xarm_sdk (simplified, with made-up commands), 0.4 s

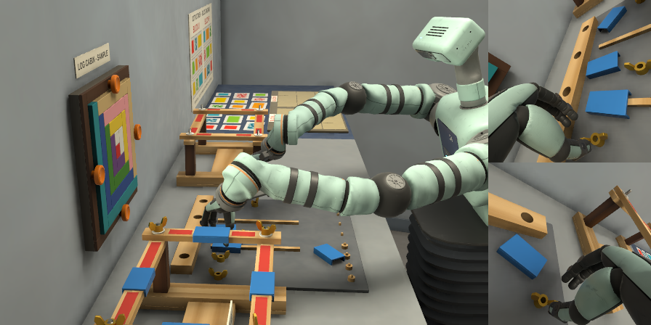R 659 49 64, 0 0 -100, 73 -68 0, 28, tips 13 19 104, 17 60 105, 3 60 105. L 722 352 63, 0 0 -100, -73 68 0, 28, tips 13 -19 105, 18 -59 105, 3 -60 105. Base. Camera 595 1443 625, 6 -94 -33, -100 -7 0
right.set_servo_cartesian([659.3, 49.3, 63.9, -179.8, 0.1, 47.3])
right.set_gripper_position(298)
right.move_thumb(12.6, 19.1, 104.5)
right.move_index(17.5, 59.9, 105.4)
right.move_middle(3.4, 60.0, 105.1)
left.set_servo_cartesian([722.2, 352.4, 63.3, -179.9, -0.1, -133.0])
left.set_gripper_position(299)
left.move_thumb(12.7, -18.7, 104.6)
left.move_index(17.5, -59.5, 105.4)
left.move_middle(3.4, -59.7, 105.2)
base.move(0.0, 0.0, 0.0)

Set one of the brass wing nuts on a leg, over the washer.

right.set_servo_cartesian([658.9, 51.1, 40.1, -180.3, 0.1, 47.7])
right.set_gripper_position(299)
right.move_thumb(12.6, 19.0, 104.5)
right.move_index(17.4, 60.0, 105.4)
right.move_middle(3.4, 59.6, 105.1)
left.set_servo_cartesian([720.0, 353.5, 39.3, -179.9, -0.1, -132.8])
left.set_gripper_position(300)
left.move_thumb(12.7, -18.2, 104.6)
left.move_middle(3.4, -59.6, 105.2)
base.move(0.0, 0.2, 0.0)
